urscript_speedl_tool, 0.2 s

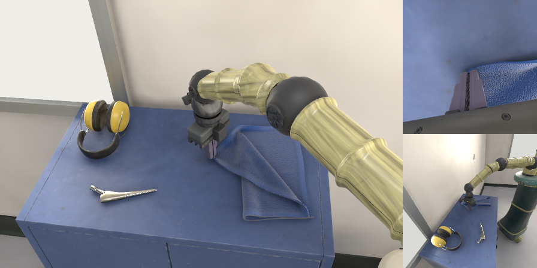R -17 786 759, 1 100 3, 64 -3 77, 2. Camera 811, -4 69 73, 100 5 0

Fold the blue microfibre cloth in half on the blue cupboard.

speedl(in_tool([-0.025, 0.074, -0.151, 0.25, 0.15, 0.51]), a=5)
rq_move(255)
